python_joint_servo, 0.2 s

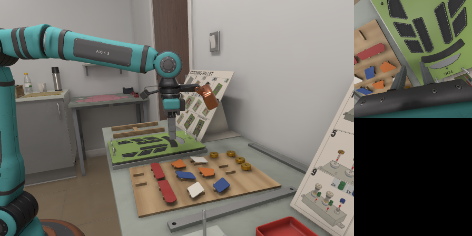R joints 39 2 101 0 77 -8, 537 -384 80, -1 0 -100, 52 85 0, 35. Camera 112 -980 310, 58 78 -24, 79 -61 -4
arm.servo_j([0.678, 0.034, 1.759, -0.001, 1.351, -0.131])
arm.gripper.move(0.035)

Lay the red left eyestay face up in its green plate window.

arm.servo_j([0.745, 0.017, 1.779, -0.003, 1.348, -0.704])
